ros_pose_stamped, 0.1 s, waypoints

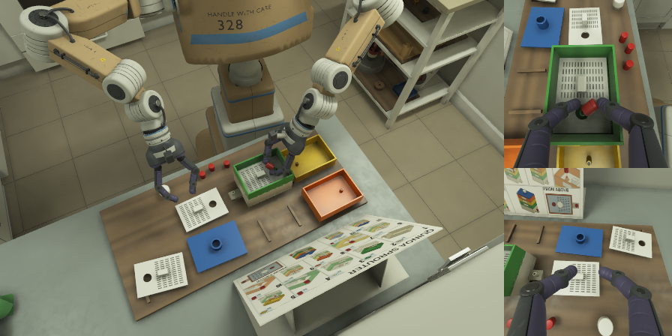R 520 -304 142, 63 13 -77, 20 -98 0, 30, tips 0 -24 146, 0 23 146. L 478 -58 90, 10 -52 -85, -98 -20 1, 22, tips 0 21 146, 0 -18 147. Base. Camera 960 -238 988, -47 13 -87, 27 96 -1
right_pose: {position: {x: 0.5203, y: -0.3041, z: 0.1423}, orientation: {x: -0.935, y: -0.093, z: -0.340, w: 0.036}}
right_gripper: {position: 0.0303}
right_thumb: {thumb_x: 0.0000, thumb_y: -0.0238, thumb_z: 0.1459}
right_index: {index_x: 0.0000, index_y: 0.0231, index_z: 0.1465}
left_pose: {position: {x: 0.4781, y: -0.0576, z: 0.0904}, orientation: {x: 0.744, y: -0.608, z: 0.213, w: 0.178}}
left_gripper: {position: 0.0224}
left_thumb: {thumb_x: 0.0000, thumb_y: 0.0206, thumb_z: 0.1457}
left_index: {index_x: 0.0000, index_y: -0.0183, index_z: 0.1465}
base: {forward: 0.0000, left: 0.0000, turn_left: 0.000}

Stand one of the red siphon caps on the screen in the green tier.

right_pose: {position: {x: 0.5197, y: -0.3040, z: 0.1427}, orientation: {x: -0.935, y: -0.093, z: -0.340, w: 0.036}}
right_gripper: {position: 0.0301}
right_thumb: {thumb_x: 0.0000, thumb_y: -0.0221, thumb_z: 0.1451}
right_index: {index_x: 0.0000, index_y: 0.0235, index_z: 0.1466}
left_pose: {position: {x: 0.4765, y: -0.0575, z: 0.0863}, orientation: {x: 0.744, y: -0.609, z: 0.214, w: 0.174}}
left_gripper: {position: 0.0160}
left_thumb: {thumb_x: 0.0000, thumb_y: 0.0186, thumb_z: 0.1457}
left_index: {index_x: 0.0000, index_y: -0.0130, index_z: 0.1455}
base: {forward: 0.0003, left: 0.0005, turn_left: 0.001}
